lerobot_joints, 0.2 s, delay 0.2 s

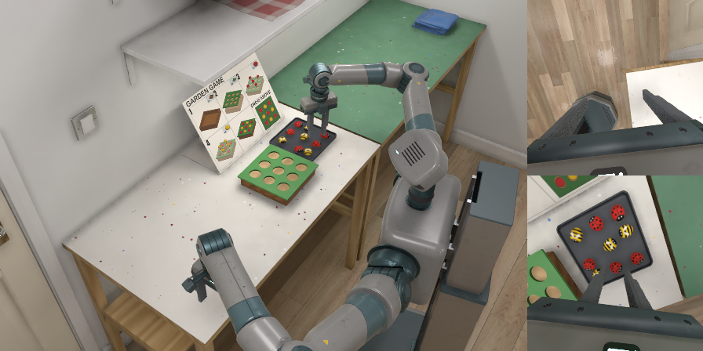R joints 112 76 -102 111 -81 97 -98, 490 -480 70, 0 1 -100, -73 -69 -1, 43. L joints -24 115 40 119 117 -90 -61, 446 410 173, 0 0 -100, 97 -24 0, 128. Torso joints 503. Base. Camera 26 1073 1390, 29 -66 -69, -92 -39 -2
{"right_j1.pos": 112.5, "right_j2.pos": 76.1, "right_j3.pos": -102.1, "right_j4.pos": 111.3, "right_j5.pos": -81.1, "right_j6.pos": 96.8, "right_j7.pos": -98.3, "right_grip.pos": 34, "left_j1.pos": -23.8, "left_j2.pos": 115.4, "left_j3.pos": 40.4, "left_j4.pos": 118.7, "left_j5.pos": 116.8, "left_j6.pos": -90.3, "left_j7.pos": -61.1, "left_grip.pos": 100, "t1.pos": 502.9, "forward.pos": 0.0, "left.pos": 0.0, "turn_left.pos": 0.0}

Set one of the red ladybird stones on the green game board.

{"right_j1.pos": 112.4, "right_j2.pos": 76.4, "right_j3.pos": -102.1, "right_j4.pos": 111.3, "right_j5.pos": -81.5, "right_j6.pos": 97.0, "right_j7.pos": -98.5, "right_grip.pos": 34, "left_j1.pos": -23.8, "left_j2.pos": 115.4, "left_j3.pos": 40.3, "left_j4.pos": 118.7, "left_j5.pos": 116.7, "left_j6.pos": -90.3, "left_j7.pos": -61.1, "left_grip.pos": 100, "t1.pos": 503.0, "forward.pos": -0.1, "left.pos": 0.1, "turn_left.pos": 0.0}
